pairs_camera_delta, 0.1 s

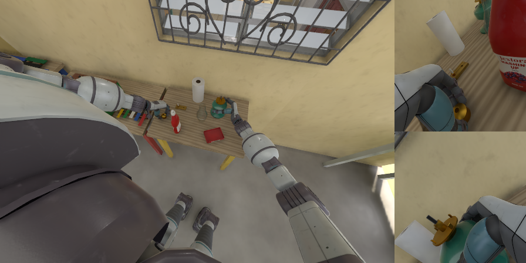R 158 -190 939, -81 -34 47, 54 -75 39, 99, tips 21 -9 153, 29 111 155, 6 109 155. L -246 -120 966, 1 46 89, -68 66 -33, 33, tips 17 -30 153, 34 -81 155, 10 -86 155. Base. Camera 834, 0 -45 -89

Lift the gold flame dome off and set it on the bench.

R: position x=+1 y=+0 z=+0 rotation rx=-0.1 ry=-0.1 rz=+0.0 grip=-15 thumb thumb_x=+2 thumb_y=+34 thumb_z=+4 index index_x=-1 index_y=-30 index_z=-2 middle middle_x=+0 middle_y=-14 middle_z=-1 | L: position x=+1 y=-10 z=-17 grip=+10 thumb thumb_x=+1 thumb_y=+6 thumb_z=+0 index index_x=+0 index_y=-8 index_z=+0 middle middle_x=+0 middle_y=-6 middle_z=+0
